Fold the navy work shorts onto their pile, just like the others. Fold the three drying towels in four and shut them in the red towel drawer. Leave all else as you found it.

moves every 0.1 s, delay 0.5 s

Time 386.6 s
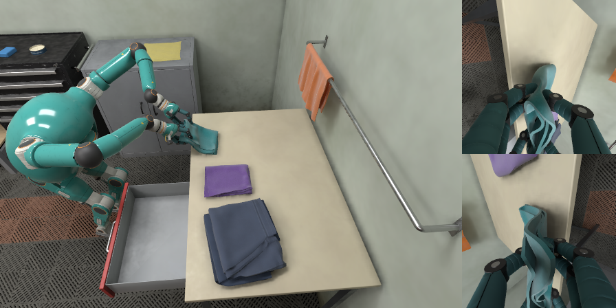C548 R451728482568569523430571494005t500488646i512511644m488509648e375674405 L447729511571569488570429506005t500512646i512490646m488490647e376666583

R500468500499500510500 L498468499499500510500
R497469499500501510500 L496469500499500509500e502497494
R494473500500501508500 L494472500499500508500e502499495
R492478500499500506500 L492478500500500507500
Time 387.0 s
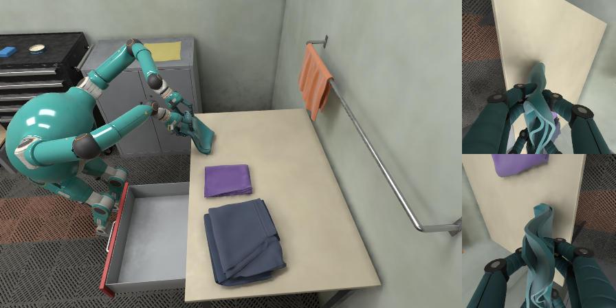C548 R453714483555580522419558493005t500488646i512511644m488509648e374670410 L450715512558581487582442507004t500512646i512490646m488490647e375662582

R491483499499500505500 L492483500500500505500
R492488498499500504500 L492488500500499503500
R495494499 L495495500500499502500
hold
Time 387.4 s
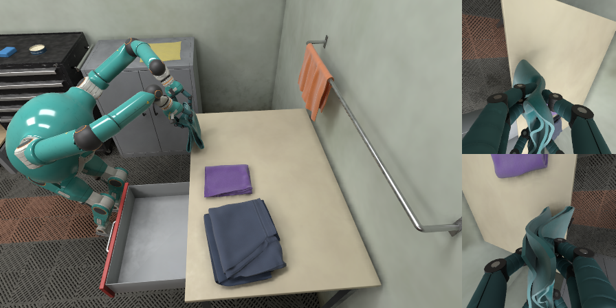C548 R451702482544587521412546493005t500489645i512511644m488509648e374666417 L447703511547587486588454507004t500511645i512490647m488490648e375660579

hold
hold
hold
hold
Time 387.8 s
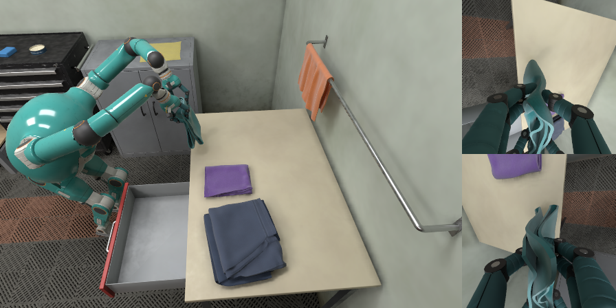C548 R448697482540589521410542492005t500489645i512511645m488509648e373664420 L444698511543589486590458507004t500511645i512490647m488490648e375659578

hold
hold
hold
hold
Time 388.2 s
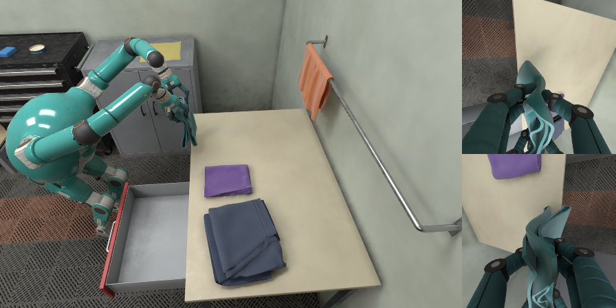C548 R448697482540589521410542492005t500489645i512511645m488509648e373664420 L445698511543589486590458507004t500511645i512490647m488490648e375659578

hold
hold
hold
hold
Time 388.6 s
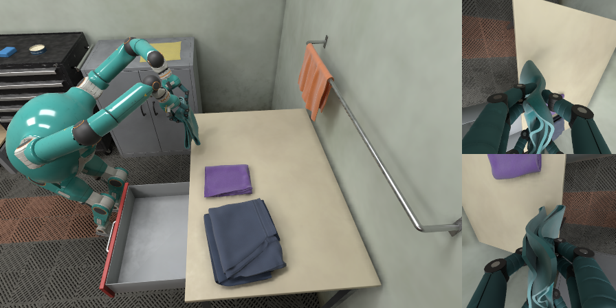C548 R448697482540589521410542492005t500489645i512511645m488509648e373664420 L445698511543589486590458507004t500511645i512490647m488490648e375659578

hold
hold
hold
hold
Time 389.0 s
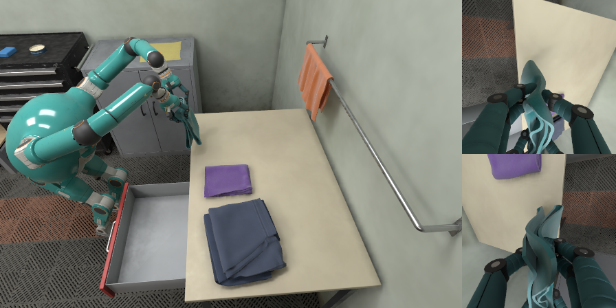C548 R448697482540589521410542492005t500489645i512511645m488509648e373664420 L445698511543589486590458507004t500511645i512490647m488490648e375659578

hold
hold
hold
hold
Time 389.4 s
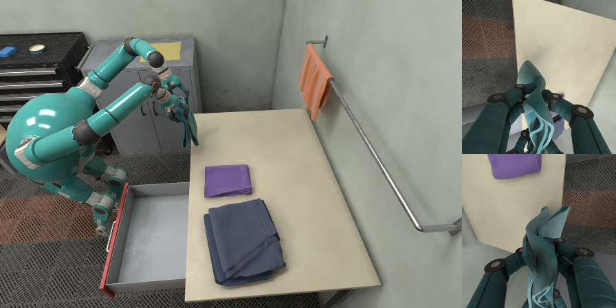C548 R448697482540589521410542492005t500489645i512511645m488509648e373664420 L445698511543589486590458507004t500511645i512490647m488490648e375659578

hold
hold
hold
hold
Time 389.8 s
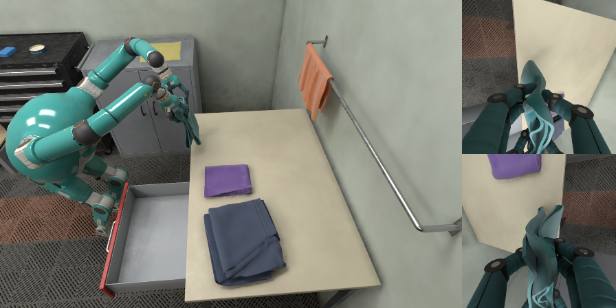C548 R448697482540589521410542492005t500489645i512511645m488509648e373664420 L445698511543589486590458507004t500511645i512490647m488490648e375659578

hold
hold
hold
hold
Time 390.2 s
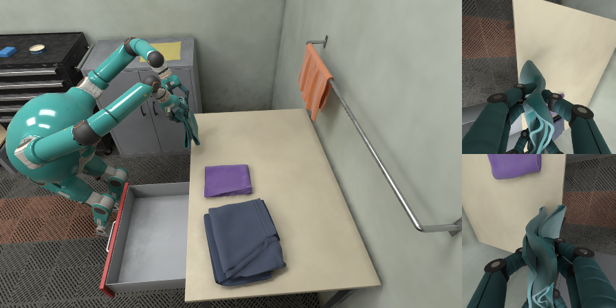C548 R448697482540589521410542492005t500489645i512511645m488509648e373664420 L445698511543589486590458507004t500511645i512490647m488490648e375659578

hold
hold
B501498500
B501495500
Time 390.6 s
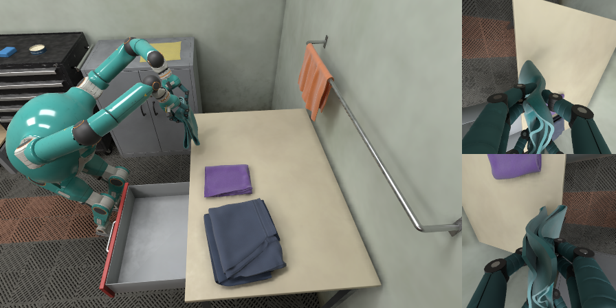C548 R448697482540589521410542492005t500489645i512511645m488509648e373664420 L445698511543589486590458507004t500511645i512490647m488490648e375659578

B501492500
B501490500
B501488500
B502485500
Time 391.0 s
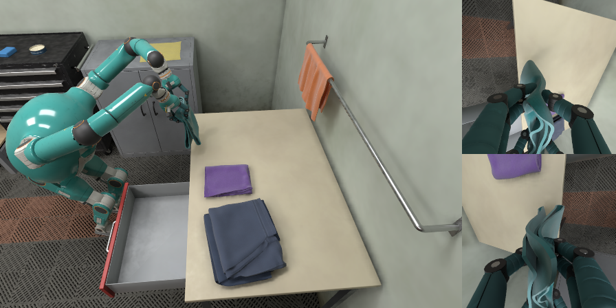C548 R448697482540589520410542492005t500489645i512511645m488509648e373664419 L445698511543589486590458508004t500511645i512490647m488490648e375659578

B502483500
B502480500
B503478500
B503476500
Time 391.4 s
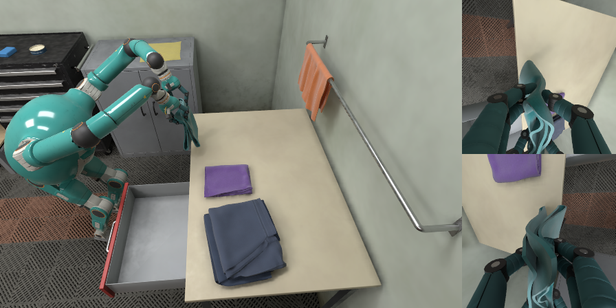C548 R448697477540589520410542492005t500489645i512511645m488509648e373664415 L445698506543589486590458508004t500511645i512490647m488490648e375659574

B503475500
B503473500
B503471500
B504469500
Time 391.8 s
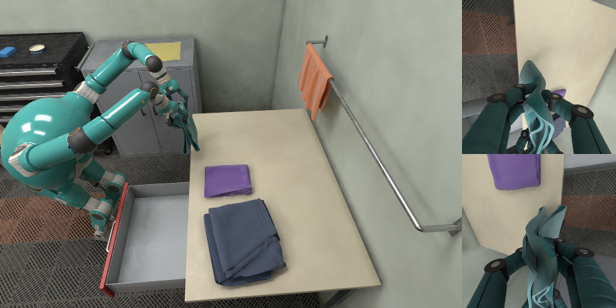C548 R448697470540589520410542492005t500489645i512511645m488509648e373664407 L444698499543589486590458508004t500511645i512490647m488490648e375659565

B504467500
B504466500
B504464500
B504464500
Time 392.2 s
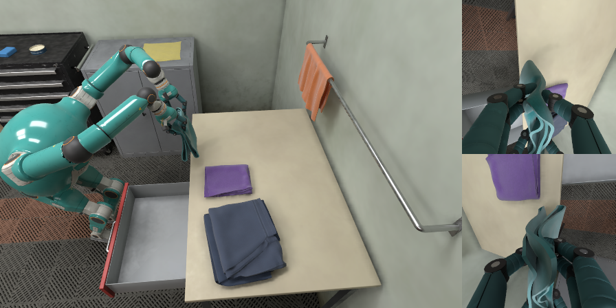C548 R448697458540589521410542492005t500489645i512511645m488509648e373664395 L444698487543589486590458508004t500511645i512490647m488490648e375659554

B505462500
B505461500
B505461500
B504460500
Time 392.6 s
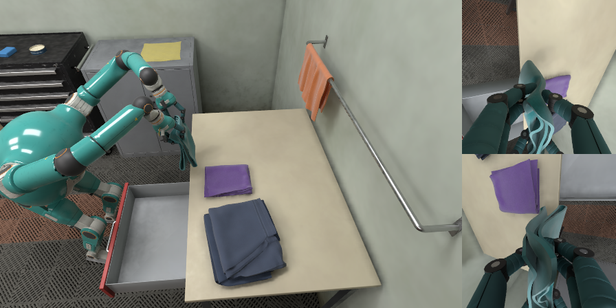C548 R448697441540589521410542492005t500489645i512511645m488509648e373664381 L444698470543589486590458508004t500511645i512490647m488490648e375659539

B504460500
B505459500
B505459500
B505459500
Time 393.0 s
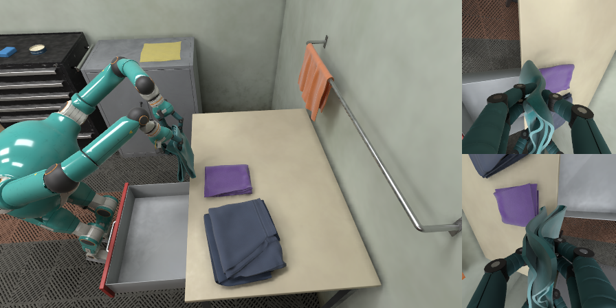C548 R448698426540589521410542492005t500489645i512511645m488509648e373664364 L444699455543589486590458507004t500511645i512490647m488490648e375659523

B505460500
B505460500
B505460500
B504461500
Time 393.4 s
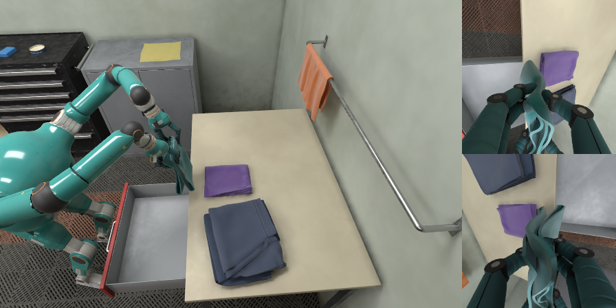C548 R447697409540589521410542492005t500489645i512511645m488509648e372664346 L444699438543589486590458507004t500511645i512490647m488490648e374659505

B504462500
B504462500
B505463500
B505465500
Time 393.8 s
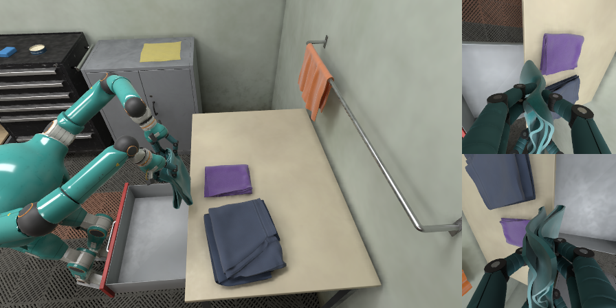C548 R447697391540589521410542492005t500489645i512511645m488509648e372664329 L444698420543589486590458507004t500511645i512490647m488490648e374659487

B504467500
R500500501 B503468500
B503469500
B504471500
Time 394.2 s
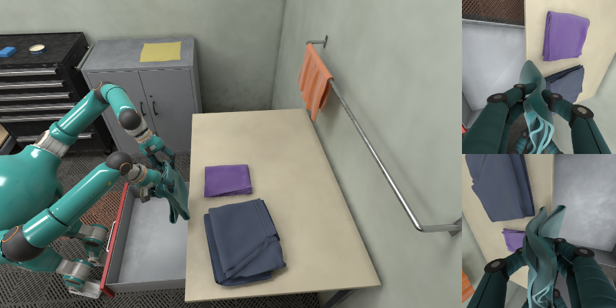C548 R447697373540589521410542492005t500489645i512511645m488509648e372664312 L444698402543589486590458507004t500511645i512490647m488490648e374659471

B504472500
B503475500
B502477500
B502479500
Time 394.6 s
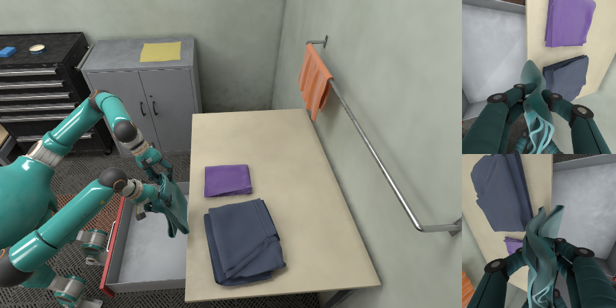C548 R447697361540589521410542492005t500489645i512511645m488509648e372664298 L443698390543589486590458507004t500511645i512490647m488490648e374659457

B502481500
B502483500
B502486500
B502488500
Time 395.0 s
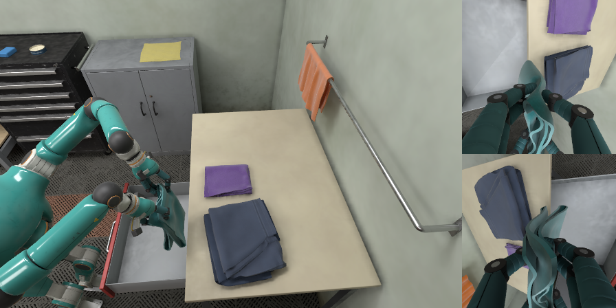C548 R447698350540589521410542492005t500489645i512511645m488509648e372664287 L443698379543589486590458507004t500511645i512490647m488490648e374659446

B501490500
B501493500
B501496500
hold
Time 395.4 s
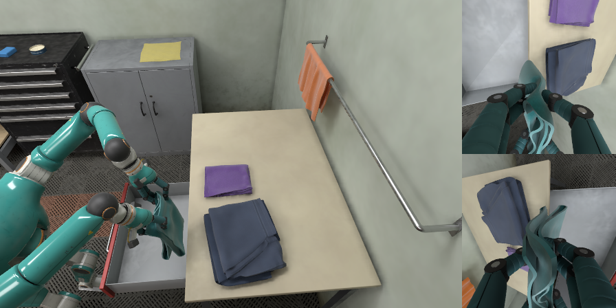C548 R447698342540589521410542492005t500489645i512511645m488509648e372664280 L443698371543589486590458507004t500511645i512490647m488490648e374659438

hold
hold
hold
hold
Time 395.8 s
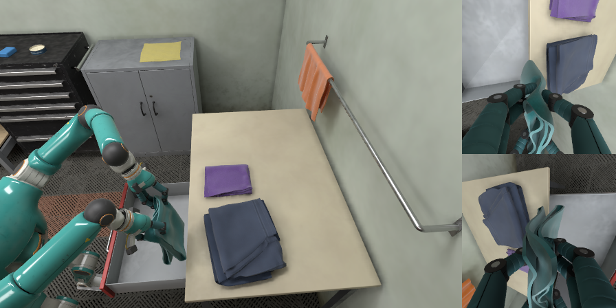C548 R447697339540589521410542492005t500489645i512511645m488509648e372664277 L443698368543589486590458507004t500511645i512490647m488490648e374659435

L500500500
R500500500
hold
hold
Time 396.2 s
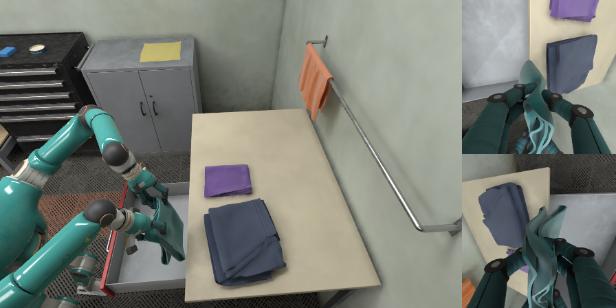C548 R447697339540589521410542492005t500489645i512511645m488509648e372664277 L443698368543589486590458507004t500511645i512490647m488490648e374659435

hold
hold
hold
hold
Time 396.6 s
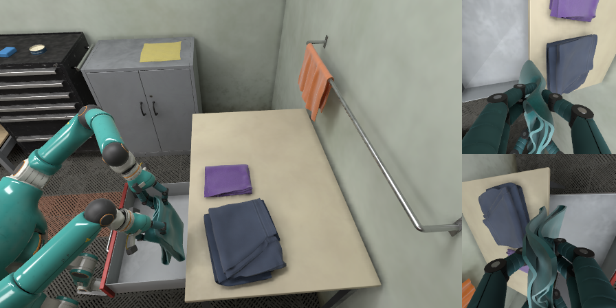C548 R447698339540589521410542492005t500489645i512511645m488509648e372664277 L443698368543589486590458508004t500511645i512490647m488490648e374659435

hold
hold
hold
R497506499500500499500 L498506500500500499500e501506504
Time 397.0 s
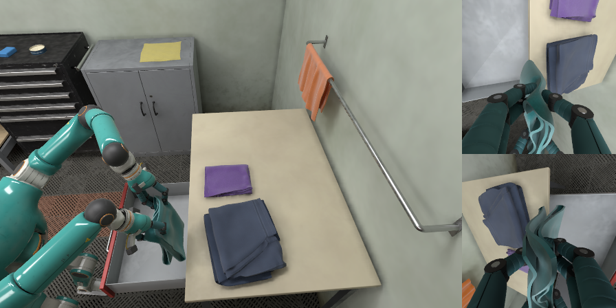C548 R447698339540589521410542492005t500489645i512511645m488509648e372664277 L443699368543589486590458507004t500511645i512490647m488490648e374659435

R495514498 L495514499e502511508
R493522498499501498500 L493522499499500498500e501511510
R492525498499501497500 L493526498499500497500e499510511
R492529498499501496500 L493529499499500497500
R495529498500501496500 L494529500499500496500
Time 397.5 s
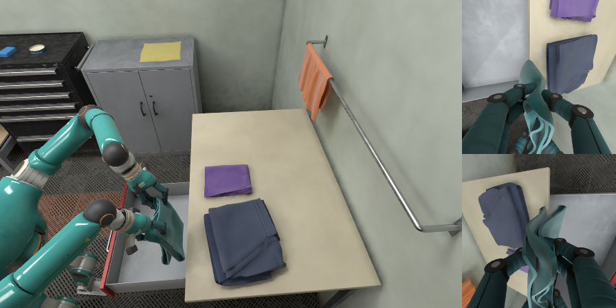C548 R446698339541589521410543492005t500489645i512511645m488509648e372664275 L443699368544589486590457507004t500511645i512490647m488490648e374659436

R496529499500501495500 L496529500500501495500
R496530500499501495500 L497530500500501495500
R497529500499501495500e501506494 L498530500499500495500
R500530499499501495500e501505496 L499529500499500495500
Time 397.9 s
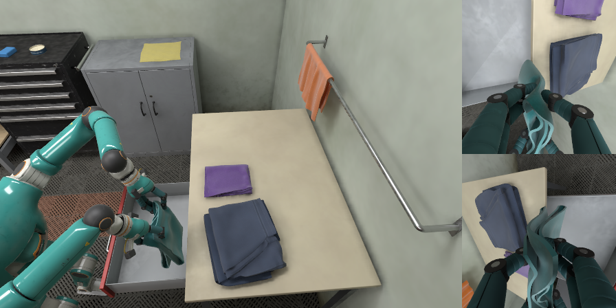C548 R444707338544588519411546492005t500489645i512511645m488509648e372666269 L441708367547587485589454507004t500511645i512490647m488490648e374664440

R503529500499501496500e503509499 L503529501499500496500
R505530500499501497500e505512502 L506529501499501496500
R508529501499501497500 L509529502499501497500
R510528501499501497500 L511528501499501497500
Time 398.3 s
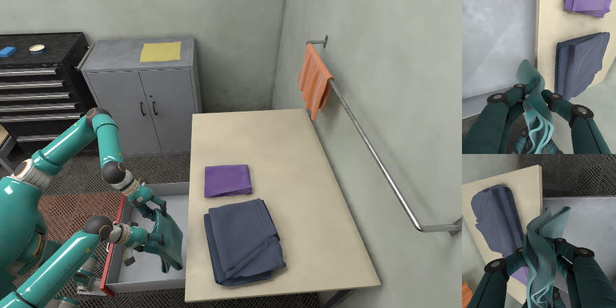C548 R442720338550585518415552493005t500489645i512511644m488509648e373670265 L439721367552584484585448507004t500511645i512490647m488490648e374669443

R513527501499501498500 L513528502
R514527500499501499500 L514527502499500499500e507510495
R508527500498501499500 L508526501
R499526500 L499526500499501500500
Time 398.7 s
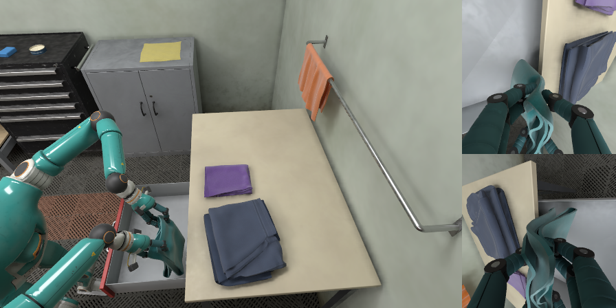C548 R444733338555582516418557493005t500489645i512511644m488509648e374675266 L440733367557580483582443507004t500512646i512490646m488490648e376674444

R490524499499501500500 L490525500
R484523498499502501500 L485524500499500501500
R480522498498502501500 L481522499498500501500
R479521498498501502500 L479520499499501502500
